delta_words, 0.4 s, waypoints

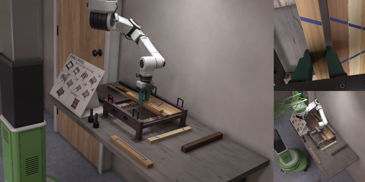R 99 712 1743, 0 100 0, 78 0 62, 30. Base. Camera 842, 3 35 94, 100 -8 0

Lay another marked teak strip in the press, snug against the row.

R down 37 tipaway 0 close 30 B500500500
